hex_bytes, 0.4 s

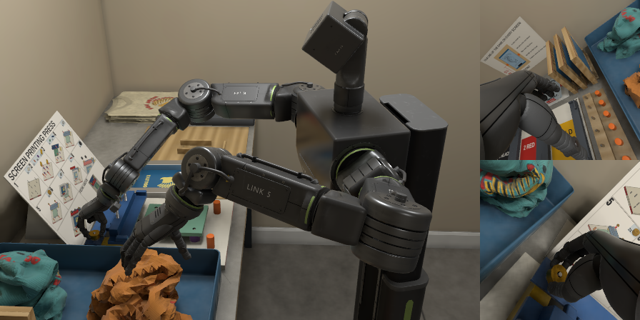R -415 885 1198, 0 100 0, -100 0 2, 20, tips 9 23 104, 21 52 105, 4 58 106, -8 36 47, -18 35 43. L -154 602 740, 0 100 0, 98 0 19, 81, tips 13 10 103, 18 -89 104, 3 -90 105, -11 -90 102, -24 -88 86. Base. Camera 962, -1 48 88, 100 2 0

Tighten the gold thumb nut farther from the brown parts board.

8078018017FC8057D1FFF7E97B682C80481C80F8018348198008008008008008007FB7FB803800800800000800800800800800800800800800800800800800800800800800800
